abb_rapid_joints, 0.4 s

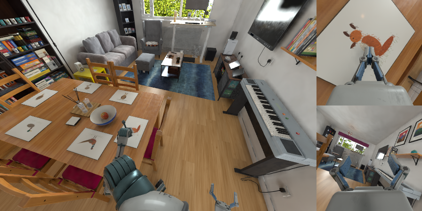R joints -22 -1 4 108 -39 56 -159, 373 -143 186, 66 48 58, 28 -87 40, 96. L joints -17 11 51 117 20 -77 -150, 257 610 36, 40 39 -83, 88 -41 23, 0. Torso joints 362. Base. Head 45 46. Camera 63 60 927, 49 49 -72, 70 -71 0
T_ROB_R: MoveAbsJ [-21.7,-1.1,3.7,108.1,-38.7,55.5,-158.9], vmax, fine, tool0;
T_ROB_R: g_MoveTo 96.0;
T_ROB_L: MoveAbsJ [-16.6,11.1,50.5,117.1,19.9,-77.4,-150.1], vmax, fine, tool0;
T_ROB_L: g_MoveTo 0.0;
Set_torso [362.0];
Set_base [0.0,0.0,0.0];
Set_head [44.8,45.8];

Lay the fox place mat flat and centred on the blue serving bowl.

T_ROB_R: MoveAbsJ [-21.7,-1.1,3.6,108.1,-38.7,55.5,-158.9], vmax, fine, tool0;
T_ROB_L: MoveAbsJ [-23.4,9.7,51.1,117.9,23.2,-72.4,-149.4], vmax, fine, tool0;
T_ROB_L: g_MoveTo 0.3;
